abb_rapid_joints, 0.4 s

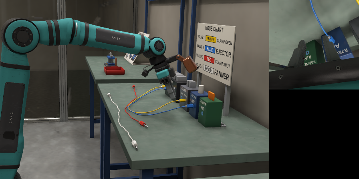R joints -34 3 97 -17 60 44, 678 348 108, 42 -2 -91, 7 100 1, 38. Camera 681 -1098 463, -12 97 -23, 99 12 3
MoveAbsJ [-34.1,3.5,97.2,-17.1,60.1,44.4], vmax, fine, tool0;
g_MoveTo 37.6;

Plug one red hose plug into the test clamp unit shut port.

MoveAbsJ [-36.6,-1.1,103.8,-23.7,66.6,69.1], vmax, fine, tool0;
